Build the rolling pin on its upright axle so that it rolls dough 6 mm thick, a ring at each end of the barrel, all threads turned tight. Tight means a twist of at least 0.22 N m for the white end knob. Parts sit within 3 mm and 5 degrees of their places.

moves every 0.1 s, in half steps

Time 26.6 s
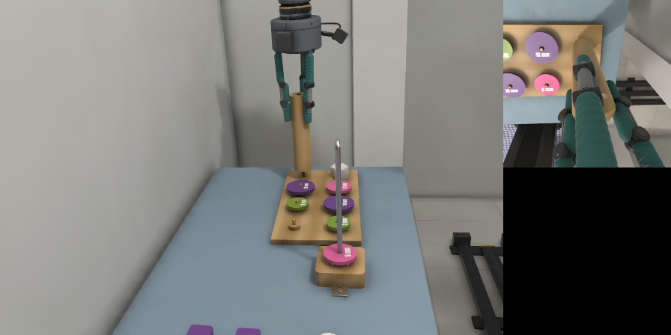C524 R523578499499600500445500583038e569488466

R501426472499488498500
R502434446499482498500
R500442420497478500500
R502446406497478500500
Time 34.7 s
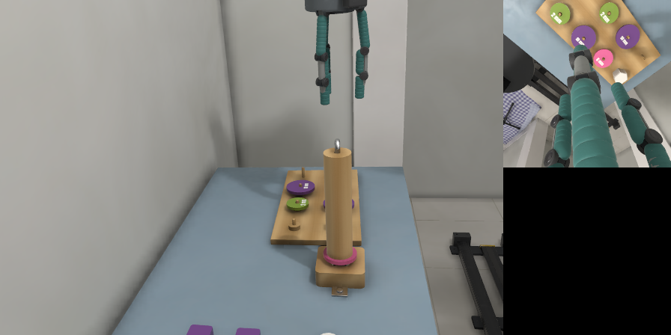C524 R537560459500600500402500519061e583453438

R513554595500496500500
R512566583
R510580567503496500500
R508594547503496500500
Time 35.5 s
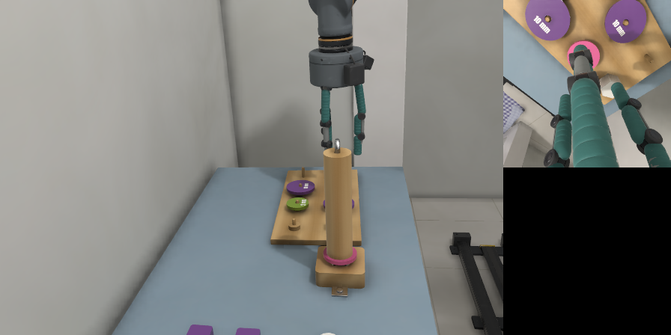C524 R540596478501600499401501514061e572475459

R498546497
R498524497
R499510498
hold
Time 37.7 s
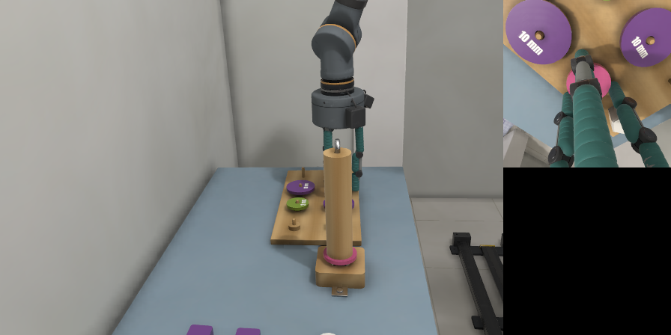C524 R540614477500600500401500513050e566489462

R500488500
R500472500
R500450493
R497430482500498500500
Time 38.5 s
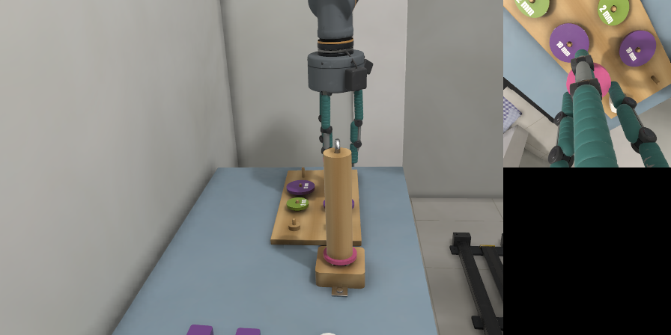C524 R536592464499600499400499508050e570471450

R477432412497494500500
R479432411496494501500
R479432411494492499500
R479432411494492499500
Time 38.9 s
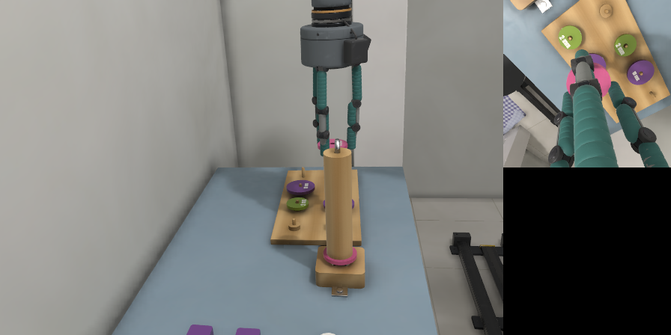C524 R532577446498600497400498503049e573461437

R477432412497494500500
R476432411497494500500
R477432412497492500500
R478432414496492501500
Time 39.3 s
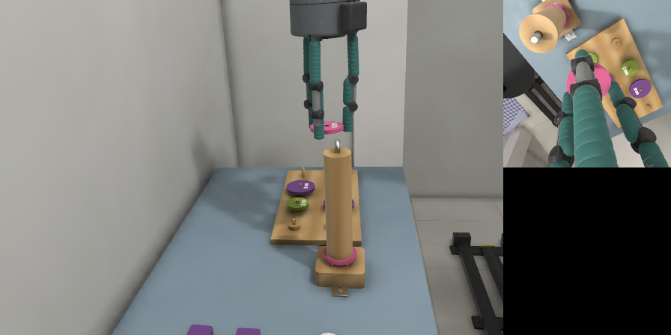C524 R527562427498600495400498498049e577455425

R479436418496494501500
R483446430497494500500
R487462450
R492478469497498500500
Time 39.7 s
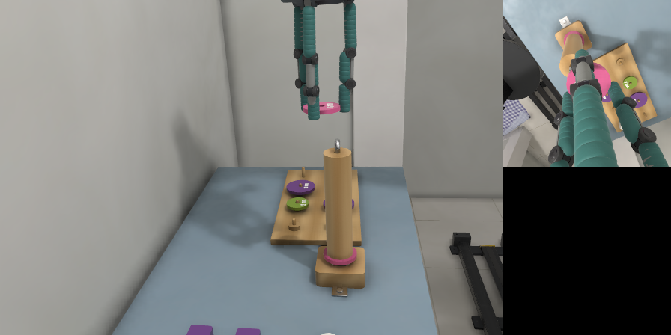C524 R523550412498600493400498494049e579453417

R495490486
hold
hold
hold
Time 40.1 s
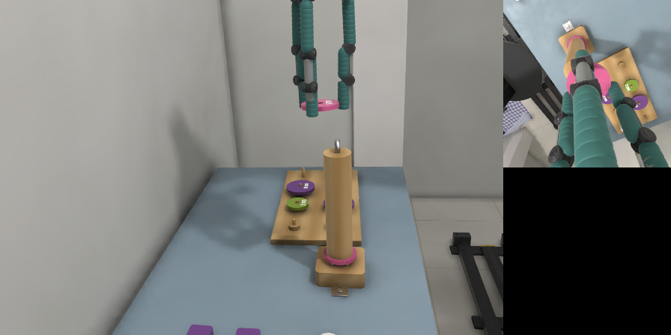C524 R523549410499600492400498493049e578453416

R506510501
R514522502
R524536502
R528546501
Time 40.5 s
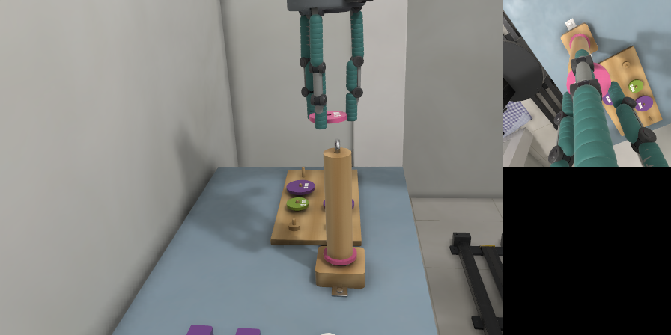C524 R526555411499600492400498493049e579453416

R521542502
R511530502
R503522500
R500518500
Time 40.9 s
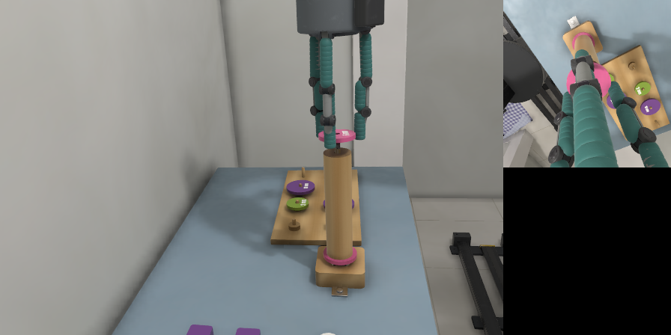C524 R528561411499600492400498493049e578453417

R501514502
R501512504
hold
hold
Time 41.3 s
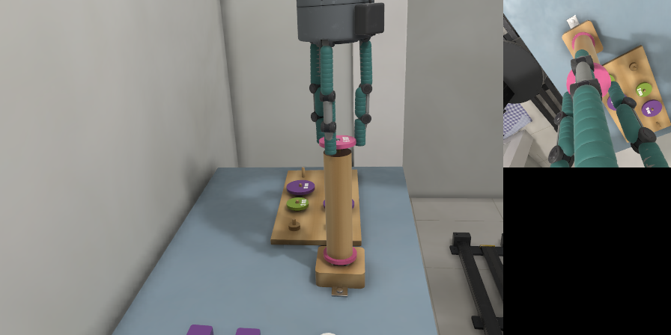C524 R529563411499600492400498493049e577454417

R500500500
hold
R500502500
R500504500
R500508500
R500510500
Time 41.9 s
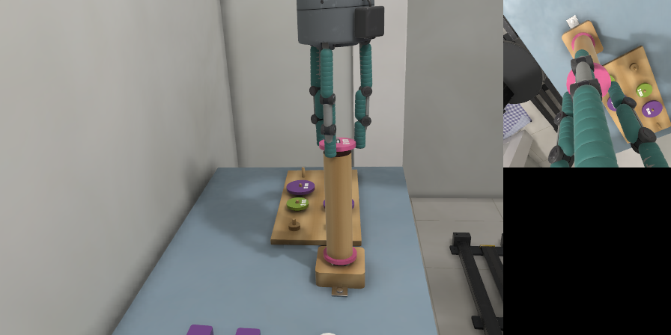C524 R529565411499600492400498493049e576455417

R500510500503498500500
R499510498510498500500
R498508494514500499500
R500504493512502499500
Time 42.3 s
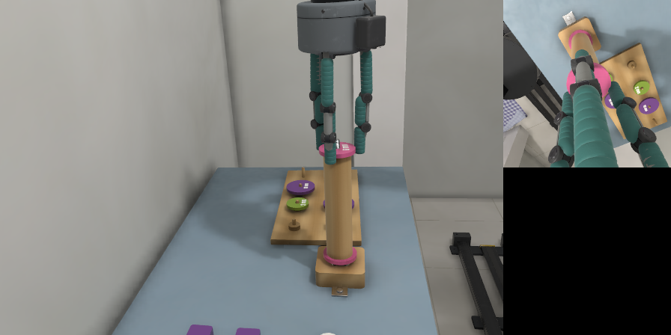C524 R528566411499600499400499493049e575455414

R500502497
hold
hold
hold
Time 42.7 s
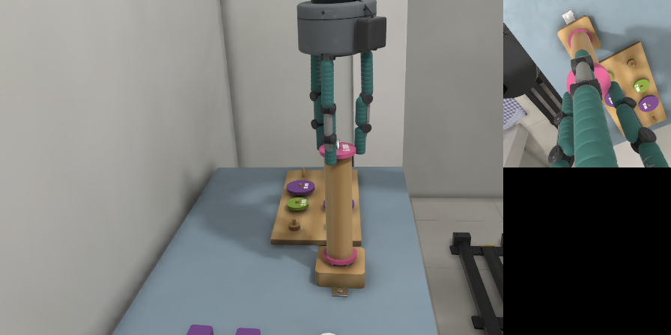C524 R529566411499600500400499493049e575455413

R499502498500498500512
hold
hold
hold
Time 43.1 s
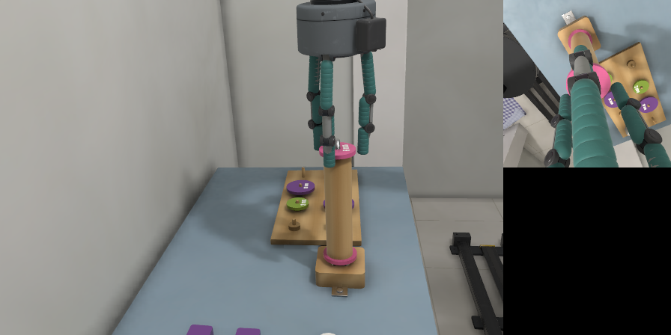C524 R528567411499600500400499492061e575456413

hold
hold
R500498500
R501488502
R501476502500502500487
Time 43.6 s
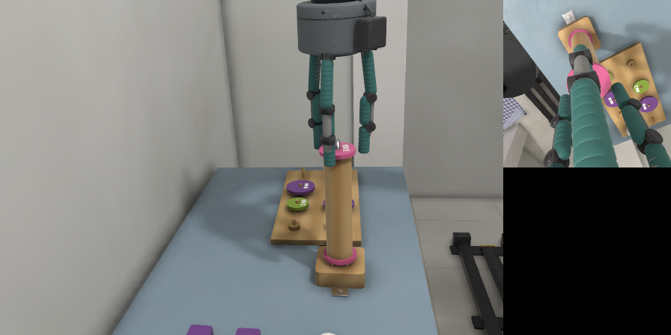C524 R529566411499600500400499492061e575455413

R502460506500506500500
R502454513500510500500
R505468534500514500500
R510488557500516500500
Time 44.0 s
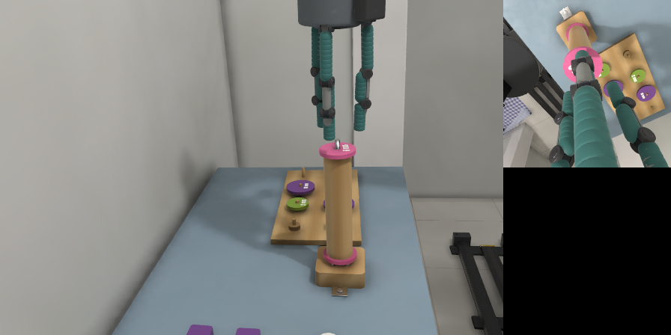C524 R529558414499600500400499499048e580452415

R513506580500518500500
R515516596500520500500
R517522602500520497500
R516522605500520497500
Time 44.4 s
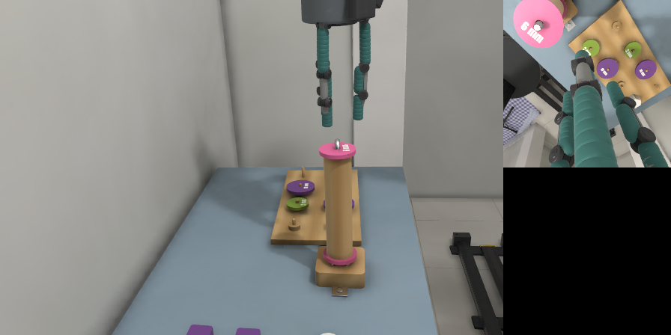C524 R532560433499600500401499513048e581453426

R516520605500522500500
R517520602501522502500
R518524604501522502500
R515530601500522500500
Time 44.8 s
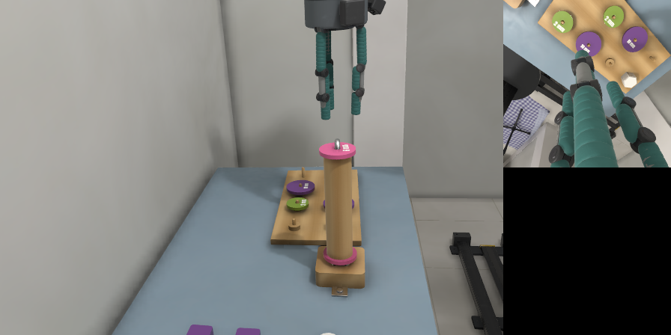C524 R536565455499600500404499529048e581456439

R516542598502524499500
R514554592502524499500
R512564583501522502500
R512572576501522502500
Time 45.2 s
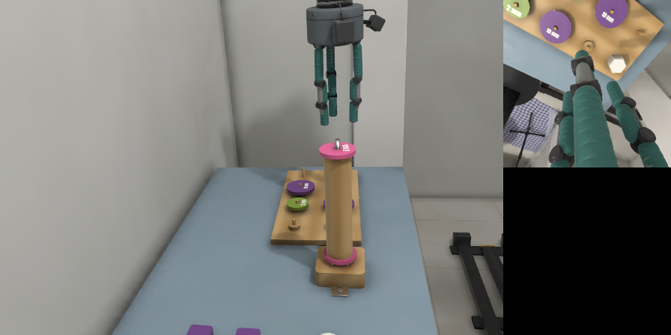C524 R539576475500600499411500545048e578464453

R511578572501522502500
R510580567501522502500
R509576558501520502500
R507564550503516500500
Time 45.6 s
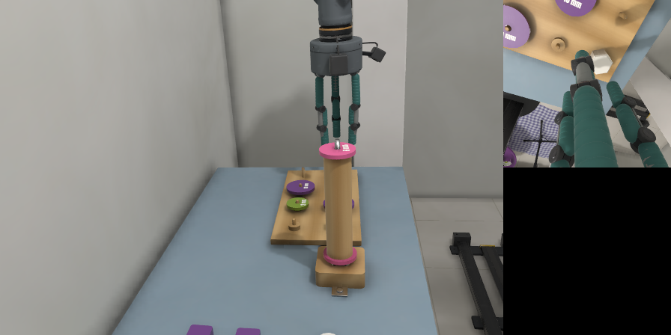C524 R542593490500600499419501559048e575477466

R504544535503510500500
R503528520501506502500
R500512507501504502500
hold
